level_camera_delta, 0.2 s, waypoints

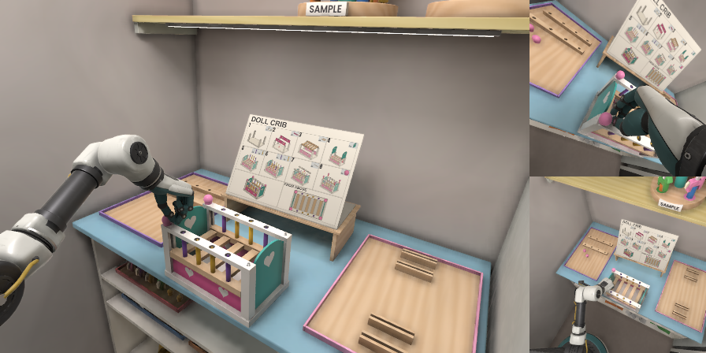R -207 421 696, 0 100 1, 65 0 76, 0, tips 16 46 123, 24 61 126, 6 52 125, -10 40 66, -21 39 60. Base. Camera 601, 1 40 92, 100 -3 0

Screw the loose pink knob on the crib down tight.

R499502497499500500509t499487503i500506500m501509500r500500500l500500500 B500500500
